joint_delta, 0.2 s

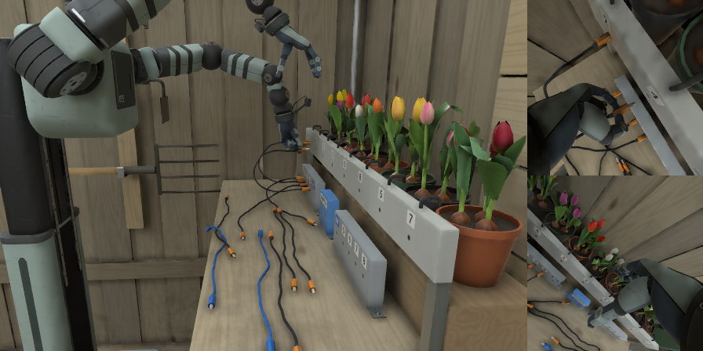R joints 131 -12 73 60 76 -12 -17, 549 82 1210, 0 0 -100, 100 0 0, 81, tips 13 -10 103, 18 89 104, 3 90 105, -11 90 102. L joints 105 43 56 76 57 -8 52, 598 315 955, 37 -58 -72, 7 -76 65, 2, tips 15 -28 90, 18 -47 92, 6 -38 51, -9 -37 46. Torso joints 797. Base. Camera 405 -891 1198, 5 96 -26, 100 -6 -1

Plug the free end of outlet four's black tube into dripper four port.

R500499500500501500501500 L489439489395529426480498t502489495i500511493m500500500r500500500 B500500500
